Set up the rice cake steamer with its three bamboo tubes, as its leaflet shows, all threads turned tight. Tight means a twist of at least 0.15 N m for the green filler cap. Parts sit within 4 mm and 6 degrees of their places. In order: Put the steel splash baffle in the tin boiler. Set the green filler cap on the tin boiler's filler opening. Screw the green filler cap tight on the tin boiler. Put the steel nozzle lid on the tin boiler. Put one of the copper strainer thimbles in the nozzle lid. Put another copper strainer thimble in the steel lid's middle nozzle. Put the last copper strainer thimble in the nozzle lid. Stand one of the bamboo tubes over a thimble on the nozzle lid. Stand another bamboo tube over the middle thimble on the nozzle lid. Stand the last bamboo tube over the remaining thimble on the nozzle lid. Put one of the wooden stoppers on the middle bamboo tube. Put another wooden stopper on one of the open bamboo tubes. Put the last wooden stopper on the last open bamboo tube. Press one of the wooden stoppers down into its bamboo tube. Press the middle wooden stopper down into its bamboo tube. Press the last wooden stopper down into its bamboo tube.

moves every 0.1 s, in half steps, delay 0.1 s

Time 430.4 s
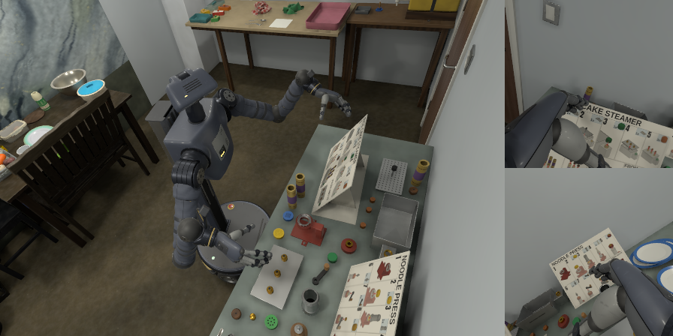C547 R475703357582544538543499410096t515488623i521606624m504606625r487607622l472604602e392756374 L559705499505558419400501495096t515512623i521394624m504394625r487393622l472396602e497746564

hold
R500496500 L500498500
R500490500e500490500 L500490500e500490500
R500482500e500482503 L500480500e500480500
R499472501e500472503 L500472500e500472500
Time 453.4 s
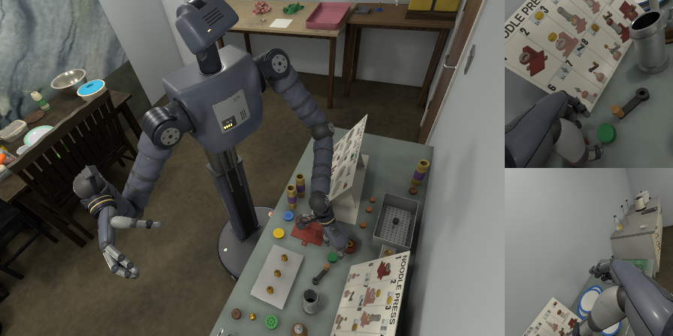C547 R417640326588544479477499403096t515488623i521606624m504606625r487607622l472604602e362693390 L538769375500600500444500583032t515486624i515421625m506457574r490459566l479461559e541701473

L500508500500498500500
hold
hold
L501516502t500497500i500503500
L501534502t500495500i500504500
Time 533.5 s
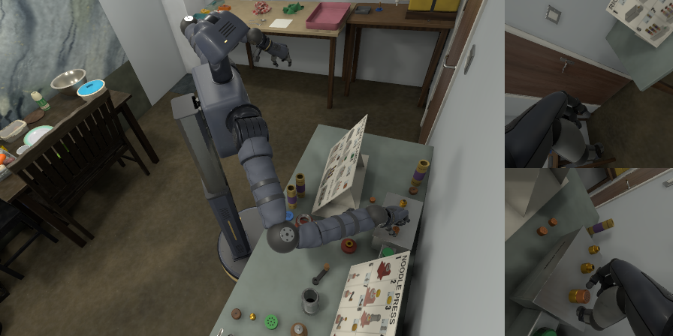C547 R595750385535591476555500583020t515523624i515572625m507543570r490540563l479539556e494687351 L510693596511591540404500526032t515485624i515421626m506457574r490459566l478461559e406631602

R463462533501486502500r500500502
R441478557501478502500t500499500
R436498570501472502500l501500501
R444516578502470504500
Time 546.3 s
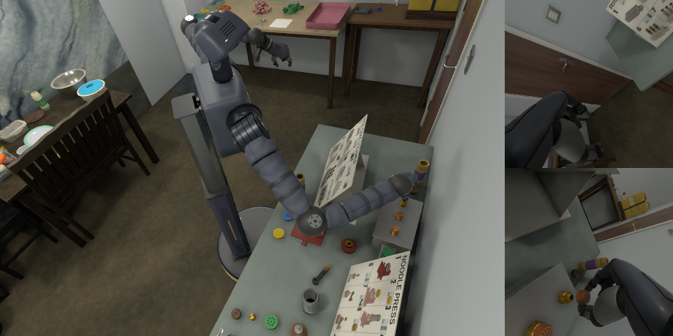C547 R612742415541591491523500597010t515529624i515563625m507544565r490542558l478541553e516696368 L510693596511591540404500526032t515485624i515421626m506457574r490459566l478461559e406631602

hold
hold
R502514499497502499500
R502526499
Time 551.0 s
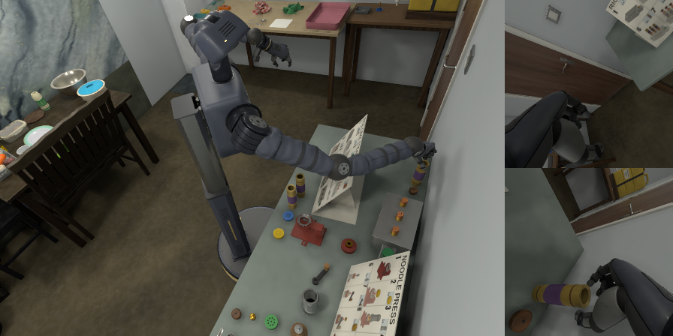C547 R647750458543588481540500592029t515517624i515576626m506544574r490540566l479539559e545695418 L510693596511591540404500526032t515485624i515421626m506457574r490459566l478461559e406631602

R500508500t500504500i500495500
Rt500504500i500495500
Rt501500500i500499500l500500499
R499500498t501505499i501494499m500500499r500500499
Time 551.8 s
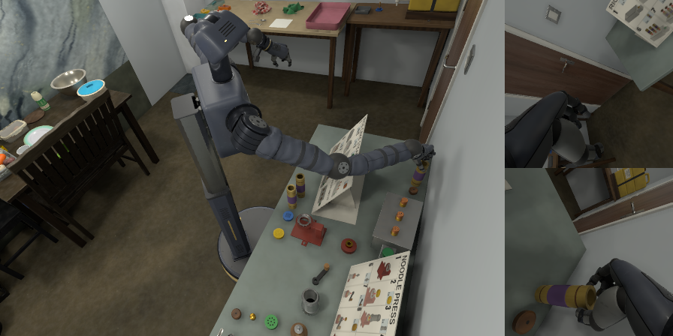C547 R647753458543588481540500592021t515521624i515570625m507544572r490540564l479539558e545695419 L510693596511591540404500526032t515485624i515421626m506457574r490459566l478461559e406631602

R495452494m500500497l501500498
R483432479i502486497m500500497r500500497l500500498
R472420465
R466416456t501514497m500500497r500501497l500500498
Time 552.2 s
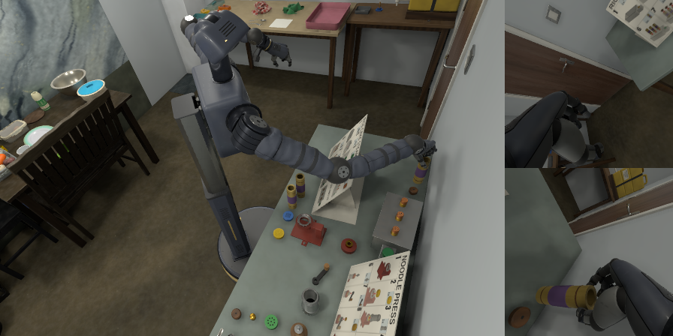C547 R645744457543588481540500592021t515521624i515570625m507544568r490540560l479539555e544696412 L510693596511591540404500526032t515485624i515421626m506457574r490459566l478461559e406631602

R463418454
R463420454m500500497r500501498l500501498
R462422452
R459428446e483480431
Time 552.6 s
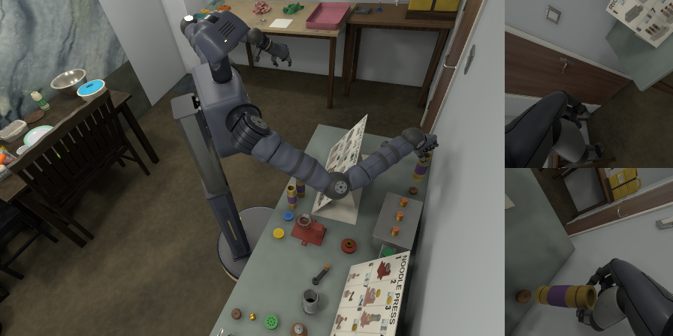C547 R637726447544588481540500592021t515521624i516570625m507544565r490541558l479540553e540695397 L510693596511591540404500526032t515485624i515421626m506457574r490459566l478461559e406631602

R455434442t502514497m500501498r499501499l500501499
R449448434
R444462429
R443480427t501514497r500502499
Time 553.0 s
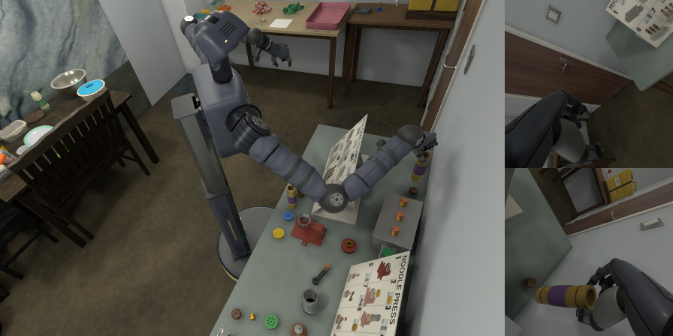C547 R627712434544588481540500592021t515521624i515570625m507545563r490541556l478541551e534692381 L510693596511591540404500526032t515485624i515421626m506457574r490459566l478461559e406632602

R447492430
R454502440
R463508454
R477516471
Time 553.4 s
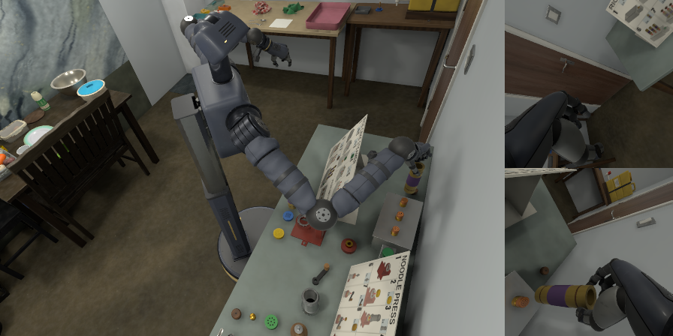C547 R616710419544588481540500592022t515521624i515570625m507545563r490543556l478541551e523688366 L510693596511591540404500526032t515485624i515421626m506457574r490459566l478461559e406631602

R490518487
R498512496
hold
hold
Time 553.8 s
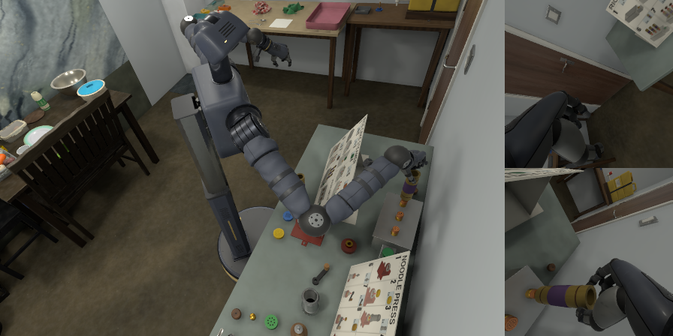C547 R612713415543588481540500592022t515521624i515570625m507545563r490543556l478541551e518687362 L510693596511591540404500526032t515485624i515421626m506457574r490459566l478461559e406631602

R500500500
R500502500
R502514499
R504526498
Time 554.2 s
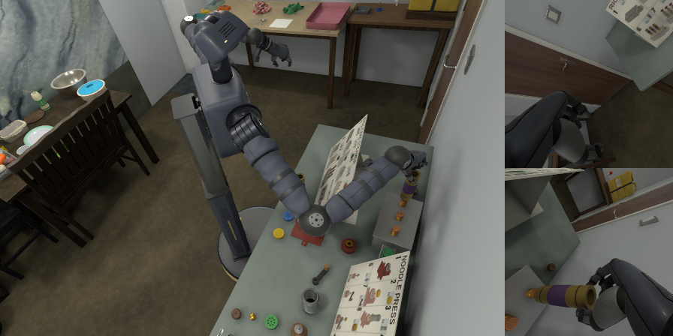C547 R613713415543588481540500592022t515521624i515570625m507545563r490543556l478541551e518687362 L510693596511591540404500526032t515485624i515421626m506457574r490459566l478461559e406631602

R504530498
R502526499
R500524500
R500522500
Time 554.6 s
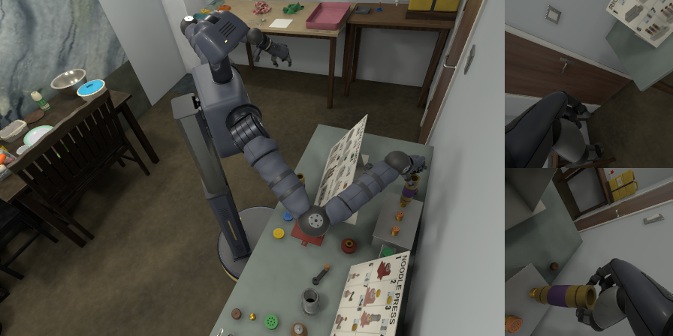C547 R613719415543588481540500592022t515521624i515570625m507545563r490543556l478541551e517689363 L510693596511591540404500526032t515485624i515421626m506457574r490459566l478461559e406631602

R498524501
R498524501
R500524500
R500520500
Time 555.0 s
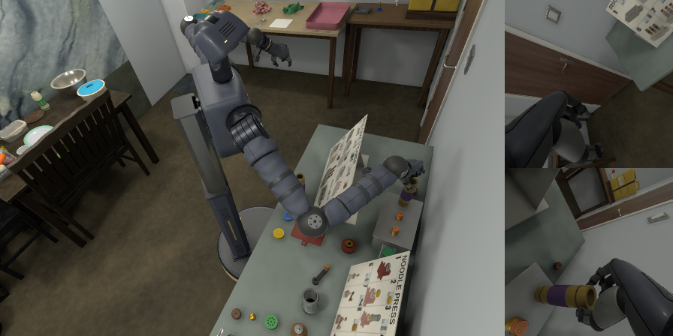C547 R613724415543588481540500592022t515521624i515570625m507545563r490543556l478541551e516691363 L510693596511591540404500526032t515485624i515421626m506457574r490459566l478461559e406631602

R500512500
hold
hold
hold
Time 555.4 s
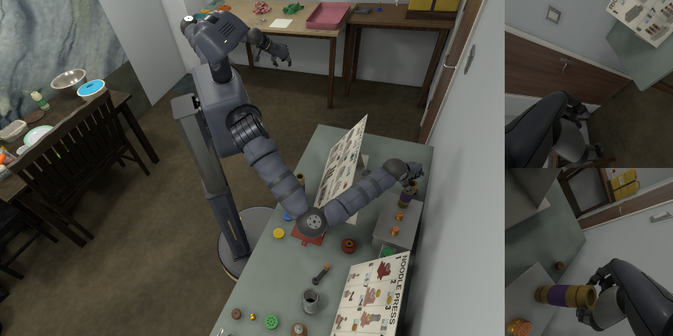C547 R613727415543588481540500592021t515521624i515570625m507545563r490543556l478541551e516692364 L510693596511591540404500526032t515485624i515421626m506457574r490459566l478461559e406631602

Rt501511498i501489497
R500500500t500504499i500496499
Rt500499500i500501500
Rt500498500i500502500
Rt500497500i500503500
Rt500496500i500504500
Rt500494500i500507500m500499505r500498504l500500503
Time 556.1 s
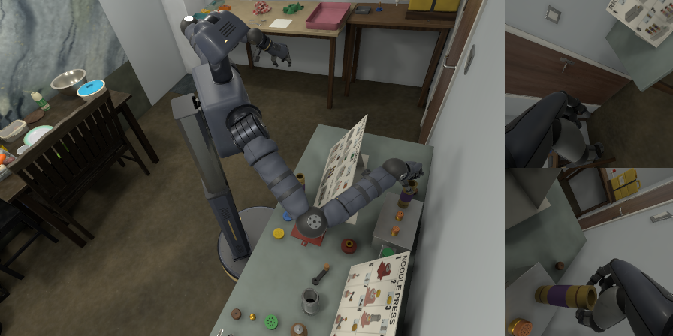C547 R613727415543588481540500592025t515519624i515573625m507545563r490543556l478541551e516692364 L510693596511591540404500526032t515485624i515421626m506457574r490459566l478461559e406631602

Rt500496500m500499506l500499503
Rm500500506r500498507l501498506
R500498500m500500506r500500504l501499503
R496478500m500500505r500500504l500500503
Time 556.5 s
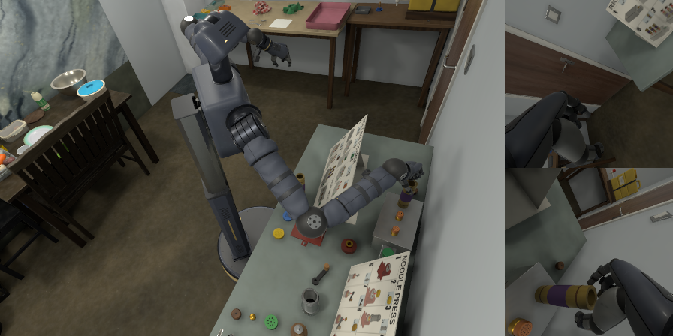C547 R613727415543588481540500592033t514514624i515580625m507544568r490541560l478540555e516692364 L510693596511591540404500526032t515485624i515421626m506457574r490459566l478461559e406631602

R489452501m500500504l500500502
R461450501r500500502
R427464504r500500502
R420482505l501500501
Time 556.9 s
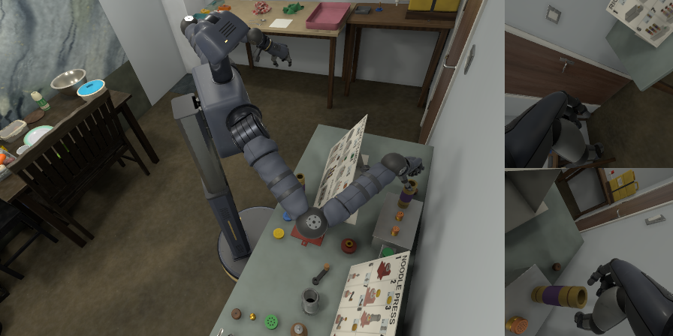C547 R609719415543588481540500592033t514514624i515580625m507544574r490541564l478540558e514688360 L510693596511591540404500526032t515485624i515421626m506457574r490459566l478461559e406631602

R437492503r500499501
R465500501
R489502501
hold
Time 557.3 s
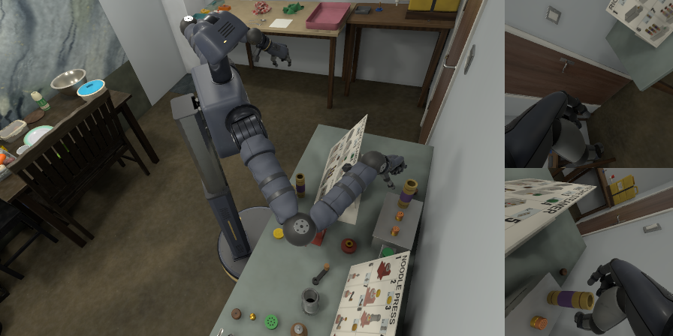C547 R596717416544588481540500592034t514514624i515580625m507544574r490540566l479540559e506681353 L510692596511591540404500526032t515485624i515421626m506457574r490459566l478461559e406631602

hold
hold
R498492501e499498503 L497492499e500492500
R500478500e499482503 L498476501e500478500
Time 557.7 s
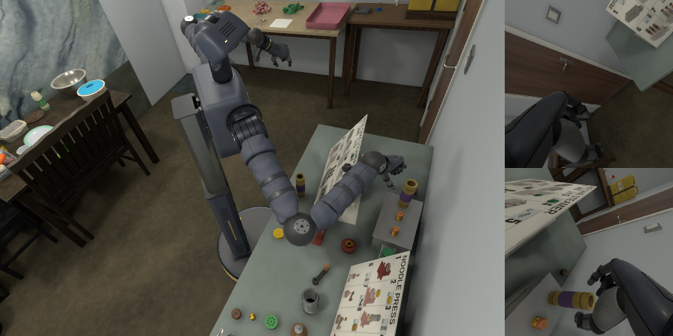C547 R596717416543588481540500592034t514514624i515580625m507544574r490540566l479540559e506681352 L510693596511591540404500526032t515485624i515421626m506457574r490459566l478461559e406631602

R500462500e500464500 L500462500e500462500
R500452500e502456499 L500452500e500456500
R500446500e502454499 L500446500e499456498
R499452498e502456499 L500452500e499458498
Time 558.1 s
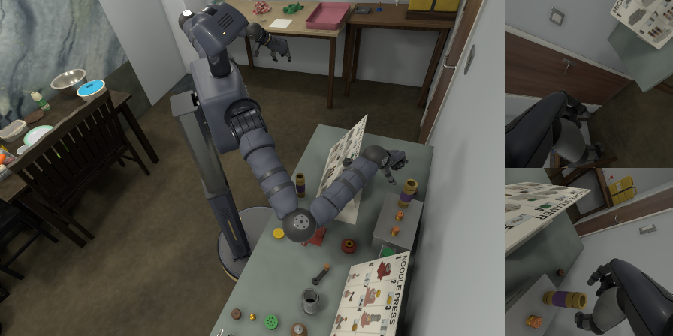C547 R596709416543588481540500592034t514514624i515580625m507544574r490540566l479540559e506674353 L510685596511591541404500527032t515485624i515421626m506457574r490459566l478461559e405624602

R500462500e500462500 L500464500e500462500
R500472500e498466501 L500472500e501464502
R500484500e496476502 L500484500e501472502
L500496500
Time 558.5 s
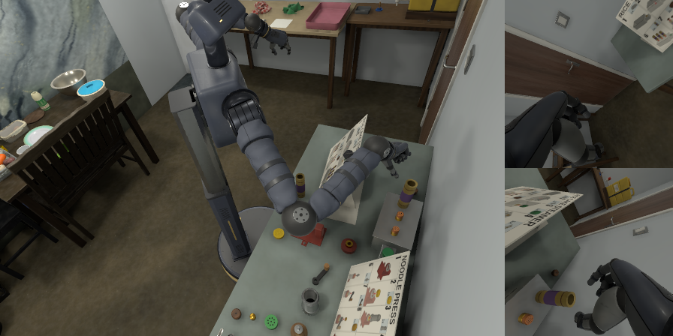C547 R596700416543588481540500592034t514514624i515580625m507544574r490540566l479540559e506665353 L510676596511591541404500526032t515485624i515421626m506457574r490459566l478461559e405616602

R500500500
hold
hold
hold
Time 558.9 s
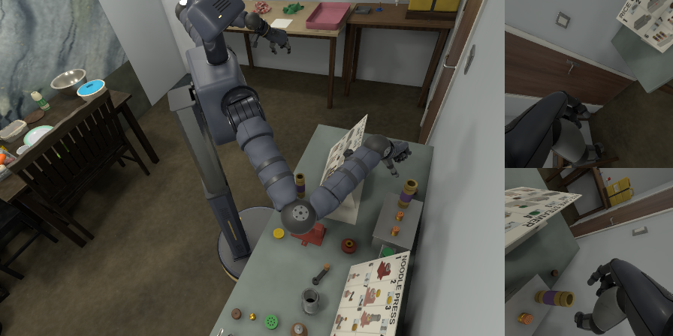C547 R596700416543588481540500592034t514514624i515580625m507544574r490540566l479540559e506664353 L510675596511591540404500526032t515485624i515421626m506457574r490459566l478461559e406614602

B500500496
B500500485
B500500470
R500500496 B500500457
L503498496 B500500446
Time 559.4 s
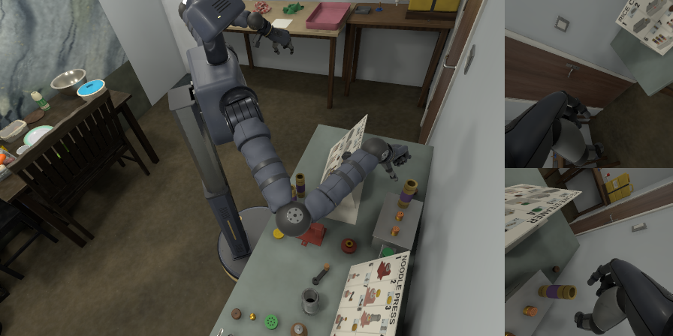C547 R593700410542588479544500590034t514514624i515580625m507544574r490540566l479540559e501664350 L515675594513591540405500531032t515485624i515421626m506457574r490459566l478461559e411614603

B500500438
R499500498 L501500497 B500500431
L500500497 B500500428
R497500500 B500500426
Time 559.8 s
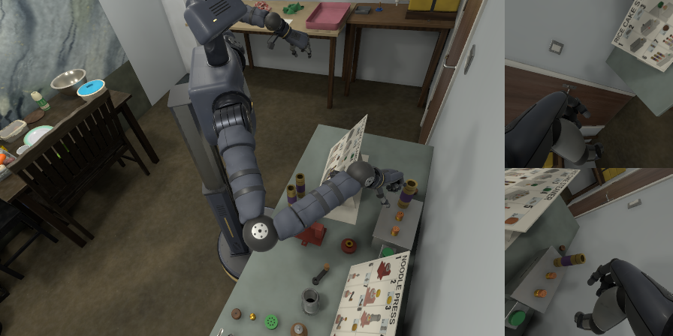C547 R579700382538588472560500580034t514514624i515580625m507544574r490540566l479540559e477664341 L537675578520591537412500548032t515485624i515421626m506457574r490459566l478461559e436614607

B500500428
B500500432
B500500438
R502498501 B500500447
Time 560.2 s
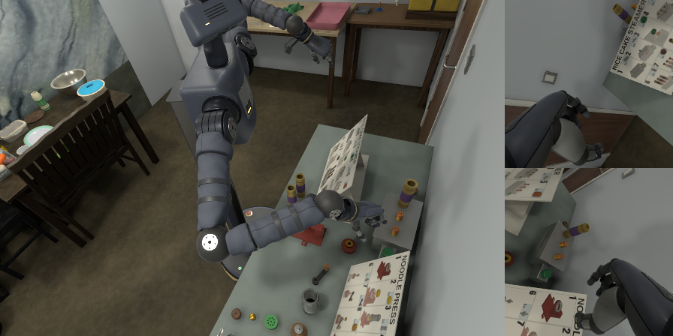C547 R556700355531588464576500565034t514514624i515580625m507544574r490540566l479540559e447664337 L558675554528591532425500566032t515485624i515421626m506457574r490459566l478461559e466615605

L500500503 B500500459
R501500503 L499500504 B500500472
R502500504 B500500485
L498500503
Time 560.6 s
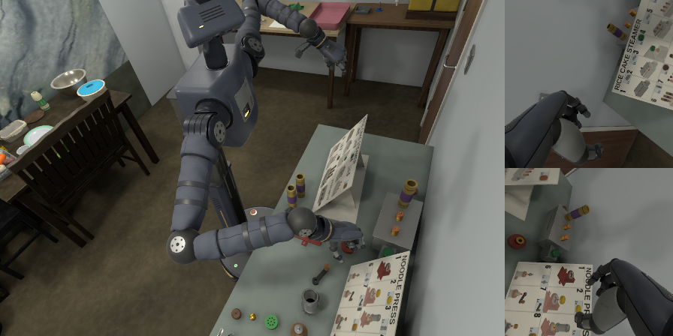C547 R539700341526588461584500555034t514514624i515580625m507544574r490540566l479540559e430664337 L567675538532591528434500575032t515485624i515421626m506457574r490459566l478461559e484615601

hold
hold
hold
R500500500
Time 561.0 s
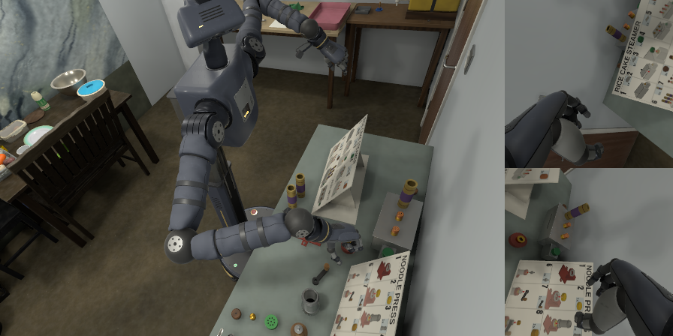C547 R539700340526588460584500554034t514514624i515580625m507544574r490540566l479540559e429664338 L568675538532591527435500576032t515485624i515421626m506457574r490459566l478461559e484614601

hold
hold
R495508525500492500500
R487516553500484500500
R483524576500476500500
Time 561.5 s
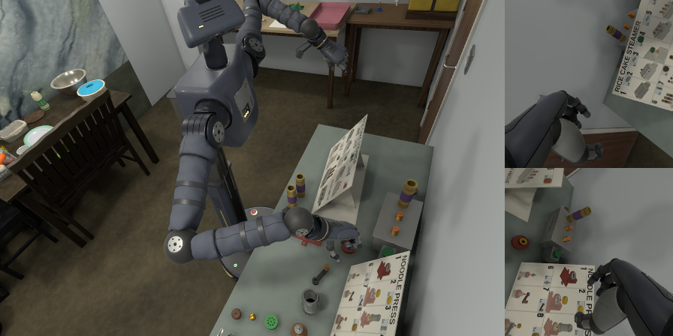C547 R538701344527588462582500557034t514514624i515580625m507544574r490540566l479540559e429664338 L568675538532591527435500576032t515485624i515421626m506457574r490459566l478461559e484614601

R479530590502472501500
R477532596502470501500
R479532597502468501500
R479532597501468503500
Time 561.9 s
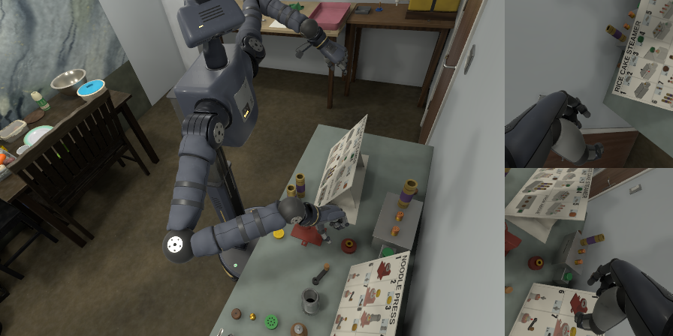C547 R534707364534588468568500573034t514514624i515580625m507544574r490540566l479540559e427666339 L568675538532591527435500576032t515485624i515421626m506457574r490459566l478461559e484614601

R479532597502470501500
R477532596502470501500
R477532596502470501500
R479530597502470501500
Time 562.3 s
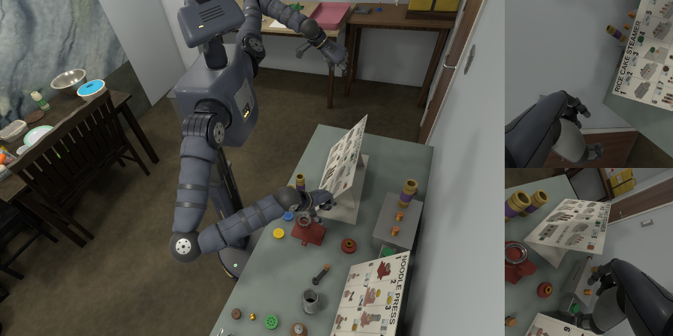C547 R529715386540589477549500587034t514514624i515580625m507544574r490540566l479540559e428673342 L568675538532591527435500576032t515485624i515421626m506457574r490459566l478461559e484614601

R479530597502468501500e520550528
R479532594501468503500
R480532595501470503500
R480532595502470501500
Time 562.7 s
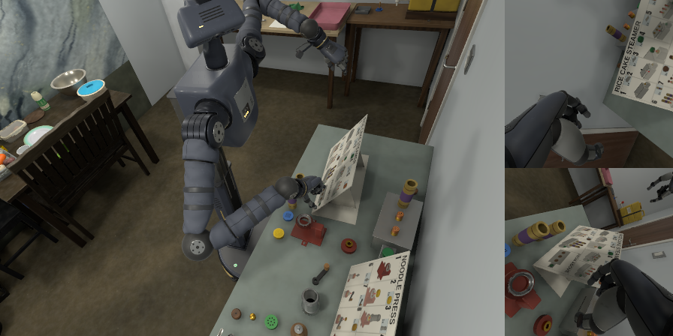C547 R525722407543590487527501596034t514514624i515580625m507544574r490540566l479540559e432683348 L568675538532591527435500576032t515485624i515421626m506457574r490459566l478461559e484614601

R480530595502470501500
R477530596501470503500
R477532596501470503500
R480532595502470501500
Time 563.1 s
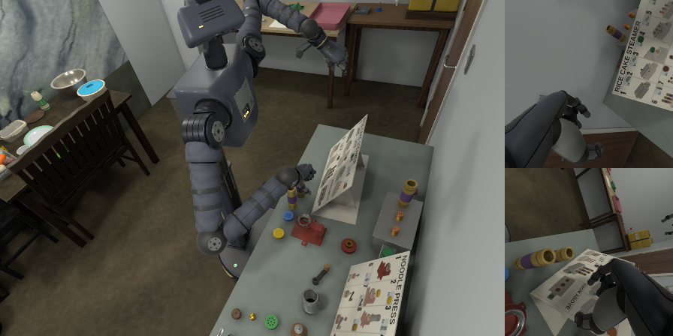C547 R520729429543590498505500600034t514514624i515580625m507544574r490540566l479540559e439693356 L568675538532591527435500576032t515485624i515421626m506457574r490459566l478461559e484614601

R481532594500468500500e535542554
R481534591499470502500
R482536585501472503500
R489538557502478501500
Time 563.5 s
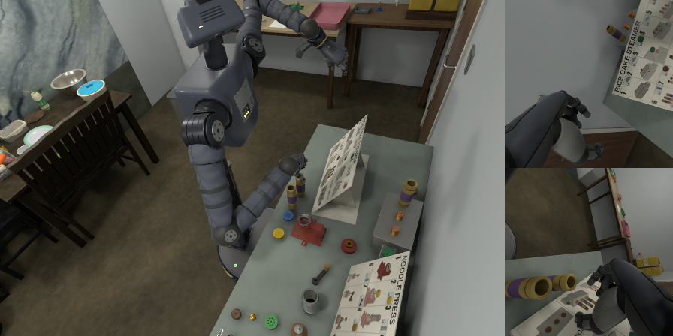C547 R516736450542591507482501598034t514514624i515580625m507544574r490540566l479540559e447702367 L568675538532591527435500576032t515485624i515421626m506457574r490459566l478461559e484614601

R494536526502486501500
R498524508
hold
R498500499
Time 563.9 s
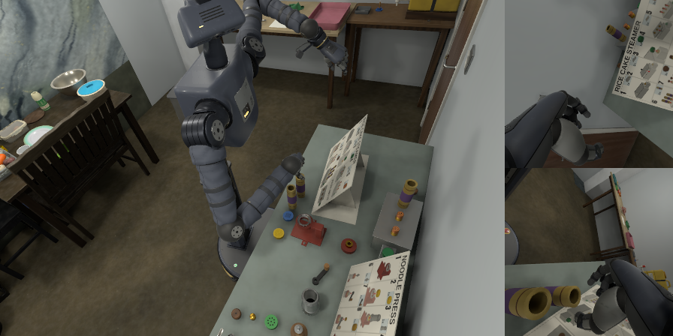C547 R515743456541591511473500596034t514514624i515580625m507544574r490540566l479540559e451705372 L568675538532591527435500576032t515485624i515421626m506457574r490459566l478461559e484614601

hold
R500502500
R500518500t501505500i501495500
R500534500t501503500i500497500
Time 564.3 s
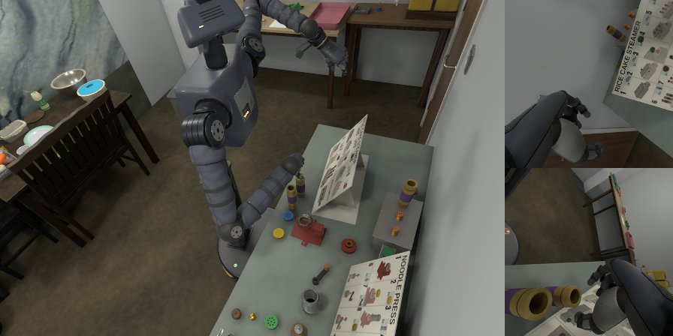C547 R515743456541591511473500596033t514514624i515580625m507544574r490540566l479540559e450705372 L568675538532591527435500576032t515485624i515421626m506457574r490459566l478461559e484614601

R500538500t501505500i500495500
R500532500t500502500
R500526500t500504500i500495500
R500518500t500504500i500495500
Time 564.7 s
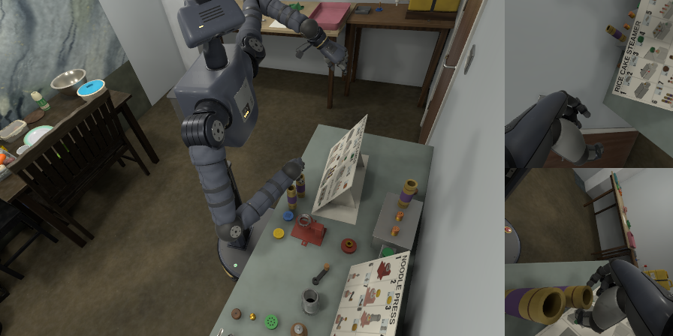C547 R515751456540591511473500596026t515519624i515574625m507544574r490540566l479540559e449706373 L568675538532591527435500576032t515485624i515421626m506457574r490459566l478461559e484614601

R500508500
Rt499500500i500499500
Rt500505499i500494499m500500499r500500499
Rt501511498i501489497m500500497r500500497l500500497
